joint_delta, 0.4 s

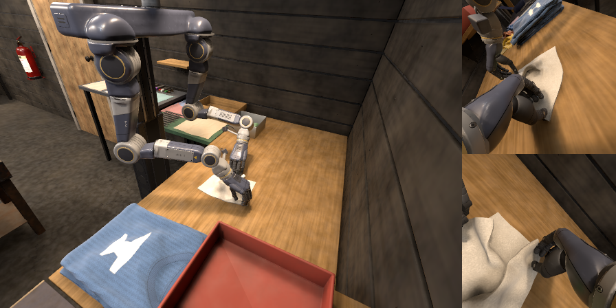R joints -33 -1 10 86 -7 -46 12, 447 -55 823, 4 1 -100, 96 27 4, 16, tips 15 32 124, 21 62 125, 4 63 126, -13 63 122, -27 65 110. L joints 17 -6 -12 90 38 -84 -91, 337 108 823, 1 -4 -100, -16 99 -4, 22, tips 15 -28 124, 21 -65 125, 4 -65 125, -13 -66 121, -28 -68 110. Torso joints 711. Base. Camera 674 -651 1469, -36 75 -55, 89 46 5

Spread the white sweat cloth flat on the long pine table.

R500498498487491519517501t500499500i500500500m500500500r500500500l500500500 L505493504493500513494501t500500500i500500500m500500500r500500500l500500500 B500500500
